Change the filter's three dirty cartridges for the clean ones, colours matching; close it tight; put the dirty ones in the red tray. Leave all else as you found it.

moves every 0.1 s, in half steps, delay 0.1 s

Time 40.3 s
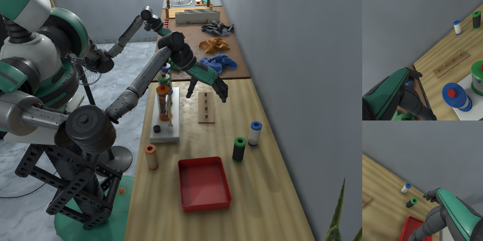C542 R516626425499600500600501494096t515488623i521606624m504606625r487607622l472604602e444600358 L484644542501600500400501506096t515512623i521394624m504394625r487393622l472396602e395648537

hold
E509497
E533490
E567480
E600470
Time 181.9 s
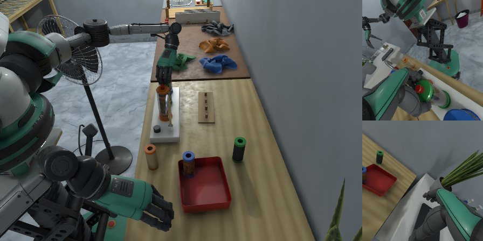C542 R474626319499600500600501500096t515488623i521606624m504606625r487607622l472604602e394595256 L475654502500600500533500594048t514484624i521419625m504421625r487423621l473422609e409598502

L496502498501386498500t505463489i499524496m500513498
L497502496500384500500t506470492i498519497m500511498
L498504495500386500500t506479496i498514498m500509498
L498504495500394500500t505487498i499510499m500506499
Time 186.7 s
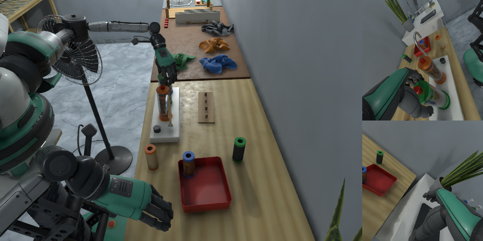C542 R474626319499600500600501500096t515488623i521606624m504606625r487607622l472604602e394595256 L475655501500600499465501594067t515494624i521413626m504412626r487412621l473412610e390595509

L498502499501616503500t500495500i500505500m500505500r500505500l499499499
L500500500501590503500m500505500l499497498
L500498500502544501500t500495500m500502499l499500498
L499498502502512501500t501478497i499510499m500505499r500504500l499503498
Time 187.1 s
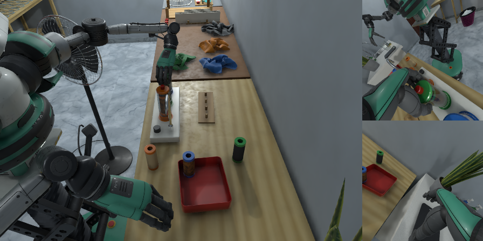C542 R474626319499600500600501500096t515488623i521606624m504606625r487607622l472604602e394595256 L475654501500600499544501590055t515489624i521418626m504420626r487419621l473417611e411597501

Lt503464491i499518497m500508498
Lt505448480i499528493m500514496
Lt507443474i499533491m501517495
L497500496502476501500i499536490m501519495
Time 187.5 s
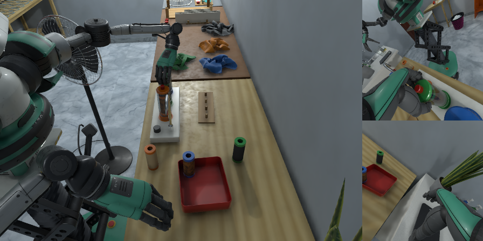C542 R474626319499600500600501500096t515488623i521606624m504606625r487607622l472604602e394595256 L475654502500600499546501589050t514485624i521419625m504420625r487423621l473421609e412597500

L497500496503432499500t507449478i499533491r500504500l500504500
L496500498503398499500t506455483i499528494m501515497
L496502498500386500500t505462488i499524496m500512498
L497502496500384500500t504469492i499519497m500510498
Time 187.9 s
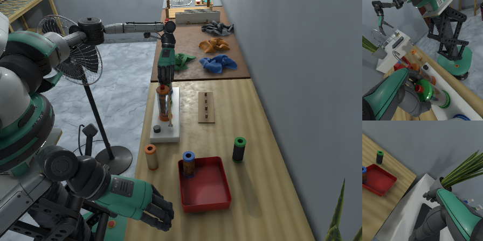C542 R474626319499600500600501500096t515488623i521606624m504606625r487607622l472604602e394595256 L475654502500600501506499600049t514484624i522419625m504421625r487426621l472424609e402597505

L498502495500384500500t503478496i499514498m500508499r500501500l500501500
L498502495501388498500t503486498i499510499m501505499
L498504495503396499500t503490499i499508500m501504500
L499504497502402501500t503490499i499506500e433488501
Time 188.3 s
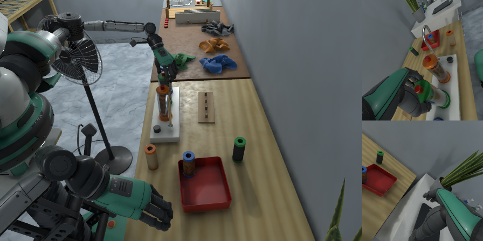C542 R473626319499600500600501500096t515488623i521606624m504606625r487607622l472604602e394595256 L475654502500600500431500572051t514486624i521420625m503421625r487427621l472425609e380593510

L499504497500408500500t504484498i499509499m500505499
L500504496501414498500t505472495i499515498m500508499
L500502496500418500500t506458488i499522495m501512497
L500504496500418500500t507454485i499525495m501513497e497502501
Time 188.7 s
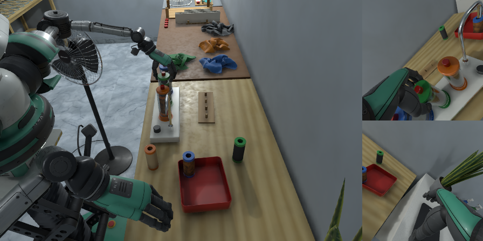C542 R473626319499600500600501500096t515488623i521606624m504606625r487607622l472604602e394596256 L475654502499600500401499514051t514487624i521420625m503421625r487427621l472425609e369590510

L500504496503414499500t507456486
L503502495503406499500t506459487i499524495
L504502495501396498500t506463489i499522496m501512497
L504502497501388498500t505469492i499518497m501510498
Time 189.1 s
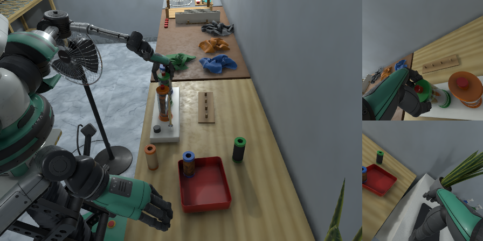C542 R473626319499600500600501500096t515488623i521606624m504606625r487607622l472604602e394596256 L474654502499600500416499445049t514485624i521420625m503421625r487427621l472425609e374592510

L505502498503386499500t505475495i500515498m501508499
L505502498502384501500t504480497i500513499m501507499e607524485
L505502498502384501500t504482498i500511499m501506499
L504502500503386499500t504484498i499510499
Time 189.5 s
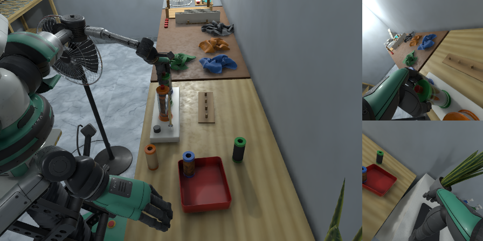C542 R473626319499600500600501500096t515488623i521606624m504606625r487607622l472604602e394596256 L474654502500600499474499404050t514486624i521419626m503421626r487427621l472425609e389596509

L504502500503386499500t504482498i499511499e592514467
L504502500502414501500t502491499i500505499m500503499
L504500500502456501500t501500500i501500500m500500501
Lt500501500i500499500m500499500r500499500l500499500
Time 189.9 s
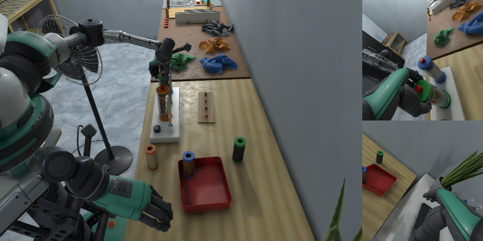C542 R473626319499600500600501500096t515488623i521606624m504606625r487607622l472604602e394596256 L475654501500600499547499412051t513486624i521419626m503420626r487427621l472425609e406599503

Lt501502500i500499500m500499500r500498500l500498500
Lt501502500i500498500m500498499r500497500l500497500
Lt501504500i500497500m500497500r500496500l500496500
Lt501509500i500492500m501491500r500486500l500487500
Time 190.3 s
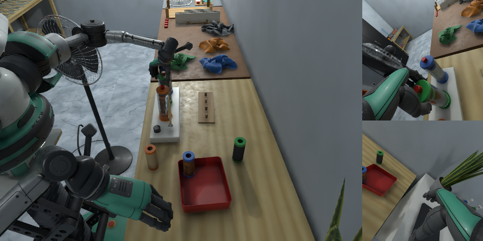C542 R473626319499600500600501500096t515488623i521606624m504606625r487607622l472604602e394595256 L475654501500600499552500415056t514489624i522417626m503418625r487425621l472423609e408599503

Lt501507500i499494500m501493500l501490500
L499500502500510500500t501504500i499498500m501496500l501494500
L499500502500550500500t501500500l501499500
L500500500500590500500m500501500r500499500
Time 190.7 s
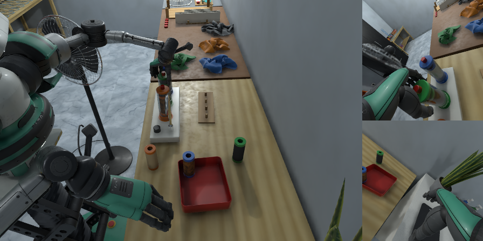C542 R474626319499600500600501500096t515488623i521606624m504606625r487607622l472604602e394595256 L475654501500600500550500413070t515496624i521410626m504411626r487412622l473412609e407599503

L498500499500610500500t500499500l500498499
L496500498498614499500
L498500499498614499500
L498500499498614499500l500501501
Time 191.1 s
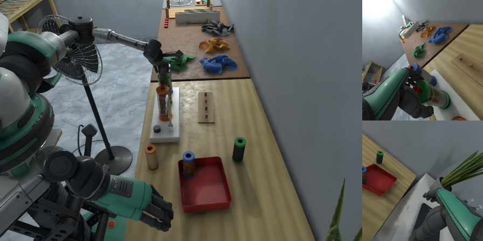C542 R474626319499600500600501500096t515488623i521606624m504606625r487607622l472604602e394595256 L475654501500600500469500405068t515495624i521412626m504411626r487411622l473410609e386595510

L500500500498614499500
L500498500498610499500l500501501
L498498499498600499500l500499500e447492499
L500498500498590499500
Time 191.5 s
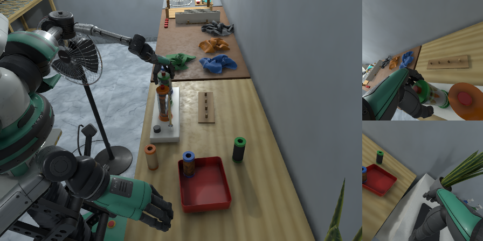C542 R474626319499600500600501500096t515488623i521606624m504606625r487607622l472604602e394595256 L475655501499600501410499457068t515495624i521412626m504411626r487411622l473411609e370591510

L502498501496584498500
L501500503496582498500
L501498503496580498500
L502498501498584499500
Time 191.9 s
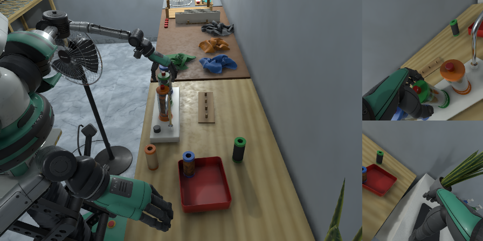C542 R474626319499600500600501500096t515488623i521606624m504606625r487607622l472604602e394595256 L475655501499600501400499510068t515495624i521412626m504411626r487411622l473410609e369591510

L502498501498590499500
L502498501498596499500
L502500501498606499500
L503498499498612499500t500496500i500502500m500504500r500504500l500504500
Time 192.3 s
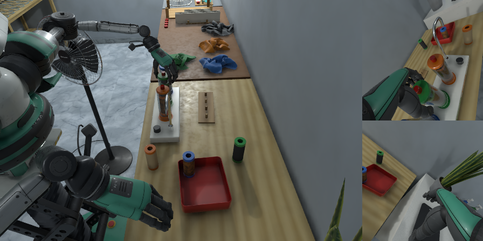C542 R473626319499600500600501500096t515488623i521606624m504606625r487607622l472604602e394595256 L475654502500600500433500574068t515495624i521412626m504411626r487411622l473410609e383594510

L501498498499614502500t500495500i500508500m500505500r500505500l500505500
L500500500499614502500t500495500i500509500m500505500r500505500l500505500e611508467
L500500500499614502500t500495500i500504500m500505500r500505500l500504500
L502496501502600501500t500496500i500503500m500505500r500504500
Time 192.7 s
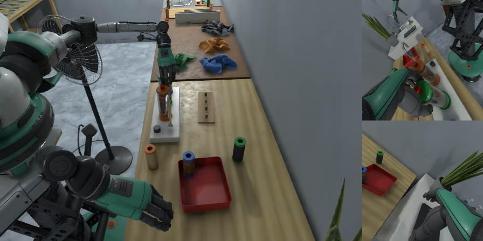C542 R474626319499600500600501500096t515488623i521606624m504606625r487607622l472604602e394595256 L475655501500600499499501600059t515491624i521418626m504416626r487416622l473415609e400596506

L500498500502560501500t500498500i500502500m500501500r500505500l500504500
Lt501477497i500513499m500505499r500505500l500504500
Lt503460489i500522495m500509497
Lt505445478i500531492m500514496
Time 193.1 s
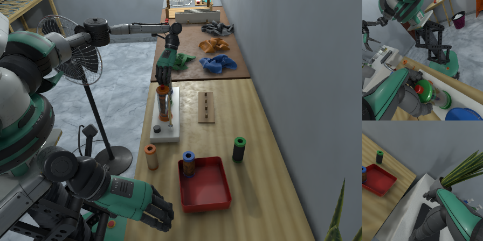C542 R474626319499600500600501500096t515488623i521606624m504606625r487607622l472604602e394595256 L475654501501600499545500589051t515486624i521420626m504421625r487422622l473420609e412597501

L497500501t506446476i499533490m500513496
L496500498502486501500i499535490m500517496r500502500l500503500
L496500498502446501500t506453481i499531492m500515496r500504500l500505500
L496502498502408501500t506460487i499527494m501513498r500504500
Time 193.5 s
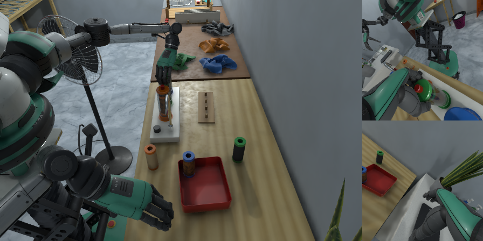C542 R474626319499600500600501500096t515488623i521606624m504606625r487607622l472604602e394595256 L475654502500600500541500591048t514484624i521419626m504421625r487424622l473422609e411597501

L496502498502388501500t505467491i499522496m501510498
L496502498502384501500t505475495i499518497m500507499
L497502496501384498500t505484498i499513499m500505500
L497504496501388498500t505489499i499510499m500504500
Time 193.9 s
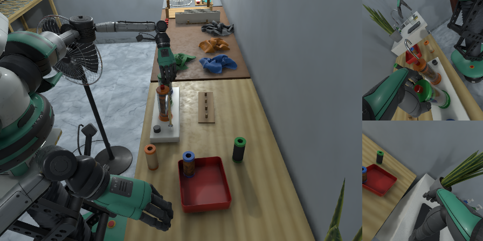C542 R473626319499600500600501500096t515488623i521606624m504606625r487607622l472604602e394595256 L475654502499600500470499595049t513485624i521420626m504421625r487428622l473426609e392596508

L497504496500394500500t504491499i499508499m500502500
L497504496500400500500t504488499i500509499
L497504496502408501500t505480497i500512498m500504499e445490500
L497504496502414501500t506469493i500518497m500507498
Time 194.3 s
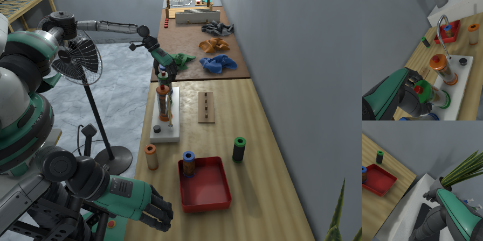C542 R474626319499600500600501500096t515488623i521606624m504606625r487607622l472604602e394595256 L475654502499600500412499548051t514487624i521421625m504422625r487428622l473426609e374592510

L498504495501418498500t507458488i499525495m500511498
L498504495501418498500
L500502496500416500500t507460488r500501500
L502502496500410500500t507465491i500522496m501510498
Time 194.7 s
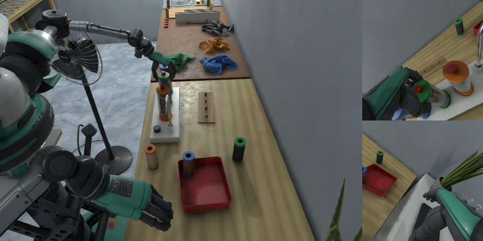C542 R473626319499600500600501500096t515488623i521606624m504606625r487607622l472604602e394596256 L475654502500600500401500489049t514485624i520420625m503422625r487428622l473426609e368590510

L503504495503400499500t506470493i500520497m501509498
L504502495503390499500t505475495i500517498m501507499
L504502495503386499500t504480497i499515498m501506499
L503502499502404501500t502484497i499513498m500505499
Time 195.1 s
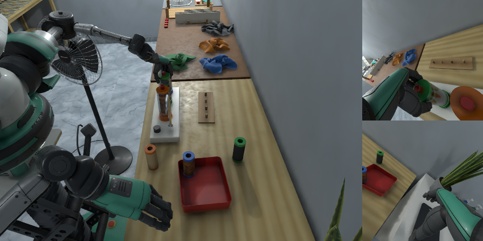C542 R473626319499600500600501500096t515488623i521606624m504606625r487607622l472604602e394596256 L475654502500600499439500420050t517485624i521419626m504422625r488429622l473426609e382594510

L503502499502446501500t501484498
Lt501479497i500516498m500506499
L498502499t502471493i500520496m501508498
Lt503465491i500523496m501509498
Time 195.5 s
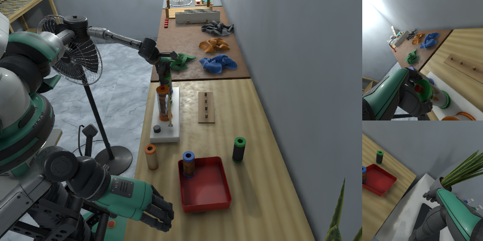C542 R474626319499600500600501500096t515488623i521606624m504606625r487607622l472604602e394596256 L475654501500600500469500405050t516486624i520420625m503422625r488429622l473426609e388596509

L500500500
L502494501t502466491
L502490501t502468492i499523496
L500490500t501471493i499520496m501508498
